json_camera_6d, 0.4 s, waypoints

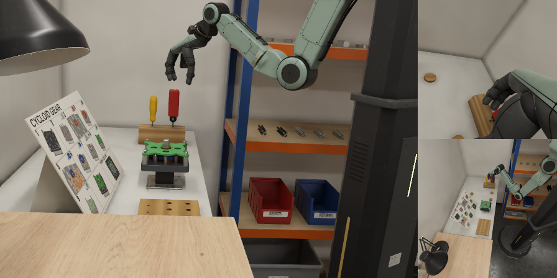R -102 -219 1507, -10 96 27, -73 -26 63, 64, tips 20 14 149, 30 97 150, 8 98 150, -13 49 79. Base. Camera 487, 7 -96 -26
{"arm": {"position": [-0.102, -0.219, 1.507], "rotation": [-0.675, 0.137, -0.725, -0.731, -0.258, 0.632], "gripper": 0.064, "thumb": [0.020, 0.014, 0.149], "index": [0.030, 0.097, 0.150], "middle": [0.008, 0.098, 0.150], "ring": [-0.013, 0.049, 0.079]}, "base": [0.000, 0.000, 0.000]}

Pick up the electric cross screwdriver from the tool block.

{"arm": {"position": [-0.121, -0.230, 1.611], "rotation": [-0.928, 0.033, -0.371, -0.365, -0.281, 0.888], "gripper": 0.063, "thumb": [0.020, 0.015, 0.149], "index": [0.030, 0.097, 0.150], "middle": [0.009, 0.098, 0.150], "ring": [-0.013, 0.049, 0.079]}, "base": [0.000, 0.000, -0.001]}
